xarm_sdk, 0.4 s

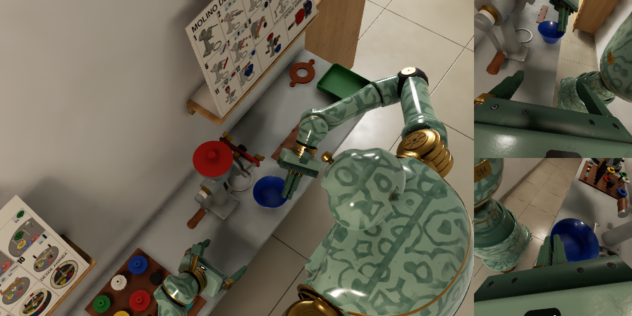R 358 -85 864, -13 78 -61, 80 45 40, 5. L 370 181 932, 0 -78 -62, -100 0 0, 110. Base. Camera -7 464 2315, 33 -34 -88, -79 -61 -7
right.set_servo_cartesian([358.5, -85.5, 864.2, 147.1, -43.0, 143.3])
right.set_gripper_position(39)
left.set_servo_cartesian([370.4, 180.6, 931.5, 179.5, -51.7, -89.7])
left.set_gripper_position(848)
base.move(0.0, 0.0, 0.0)

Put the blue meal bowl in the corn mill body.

right.set_servo_cartesian([416.8, -124.3, 859.1, 150.7, -43.2, 148.5])
right.set_gripper_position(4)
left.set_servo_cartesian([370.6, 180.7, 931.4, 179.5, -51.6, -89.7])
base.move(0.0, -0.3, 0.0)
